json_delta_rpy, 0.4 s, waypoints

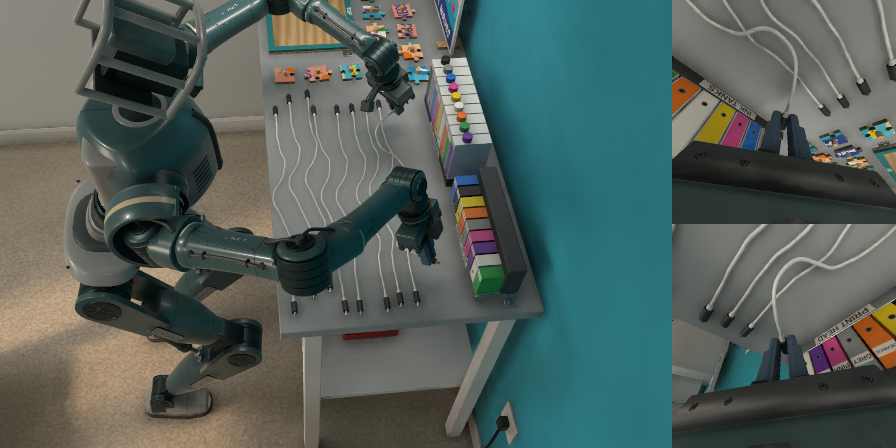R 579 -210 69, 29 -19 -94, 55 83 0, 11. L 578 214 75, 28 20 -94, -57 82 0, 11. Base. Camera 260 -1014 1348, 9 57 -81, 99 -11 3

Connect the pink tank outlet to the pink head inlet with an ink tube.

{"right": {"position": {"x": 11.1, "y": 27.2, "z": -11.0}, "rotation": {"roll": 0.3, "pitch": 0.3, "yaw": 22.6}, "grip": 0.00}, "left": {"position": {"x": 15.0, "y": -19.8, "z": -12.1}, "rotation": {"roll": -0.3, "pitch": 0.2, "yaw": -23.0}, "grip": 0.00}, "base": {"forward": 0.1, "left": 0.0, "turn_left": 0.0}}
